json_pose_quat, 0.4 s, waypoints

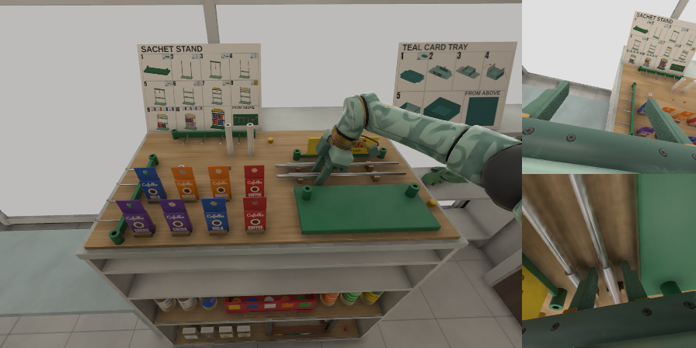R 628 -229 30, 7 30 -95, -99 9 -4, 34. L 465 403 390, 84 1 -54, -4 -100 -8, 110. Base. Head -7 42. Camera 164 -10 482, 73 -9 -68, -12 -99 0
{"right": {"position": [0.628, -0.229, 0.030], "rotation": [0.128, -0.668, 0.728, 0.088], "gripper": 0.034}, "left": {"position": [0.465, 0.403, 0.390], "rotation": [0.028, -0.876, 0.035, -0.480], "gripper": 0.110}, "base": [0.000, 0.000, 0.000], "head": [-0.125, 0.741]}

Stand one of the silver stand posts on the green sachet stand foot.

{"right": {"position": [0.628, -0.229, 0.027], "gripper": 0.000}}
